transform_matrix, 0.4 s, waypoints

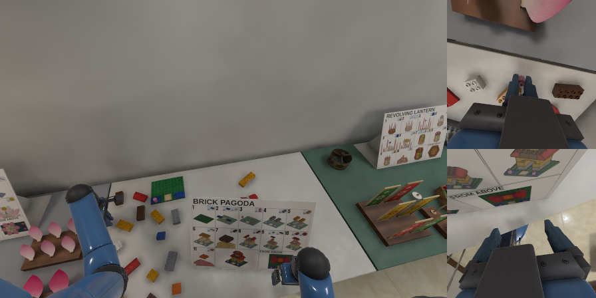R 232 -221 79, 0 0 -100, -3 -100 0, 94. L 449 488 36, 1 0 -100, 97 23 1, 14. Base. Camera 110 0 852, 68 0 -73, 0 -100 0
right matrix: 1.000 -0.030 0.002 0.232 -0.030 -1.000 -0.001 -0.221 0.002 0.001 -1.000 0.079; gripper: 0.094
left matrix: -0.235 0.972 0.006 0.449 0.972 0.235 0.000 0.488 -0.002 0.006 -1.000 0.036; gripper: 0.014
base: 0.000 0.000 0.000

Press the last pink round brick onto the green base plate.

right matrix: 1.000 -0.030 0.002 0.232 -0.030 -1.000 -0.001 -0.221 0.002 0.001 -1.000 0.078
left matrix: -0.234 0.972 0.004 0.489 0.972 0.234 -0.002 0.404 -0.002 0.004 -1.000 0.066; gripper: 0.000
base: -0.001 0.001 0.000
